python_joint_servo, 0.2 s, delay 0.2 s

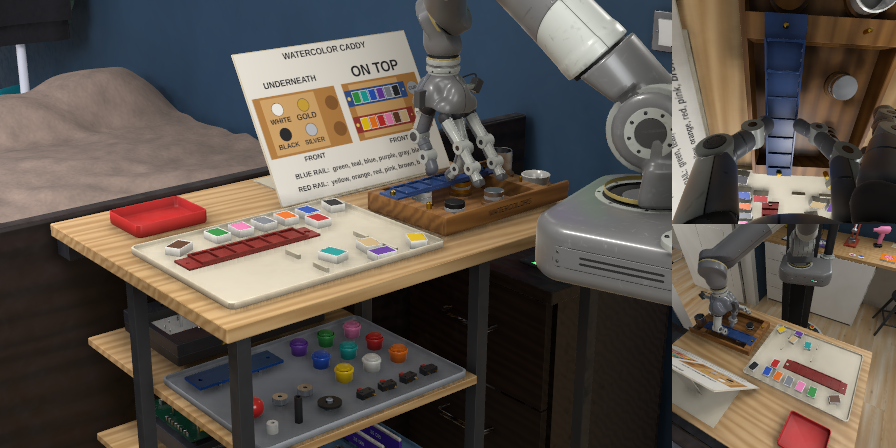R joints -14 44 -57 103 25 66 117, 539 -256 71, 1 -2 -100, -97 26 -1, 25, tips 0 -26 176, 30 117 163, 0 23 177, -30 120 161. Torso joints 703. Camera -444 1458 639, 55 -77 -33, -82 -58 -1
arm.servo_j([-0.249, 0.763, -0.995, 1.806, 0.436, 1.160, 2.034])
arm.gripper.move(0.025)
arm.move_thumb(0.000, -0.026, 0.176)
arm.move_index(0.030, 0.117, 0.163)
arm.move_middle(0.000, 0.023, 0.177)
arm.move_ring(-0.030, 0.120, 0.161)
torso.move(0.703)

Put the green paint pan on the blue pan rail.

arm.servo_j([-0.330, 0.731, -1.035, 1.788, 0.379, 1.218, 2.096])
arm.gripper.move(0.031)
arm.move_thumb(0.000, -0.028, 0.176)
arm.move_index(0.030, 0.125, 0.157)
arm.move_middle(0.000, 0.025, 0.178)
arm.move_ring(-0.030, 0.124, 0.157)
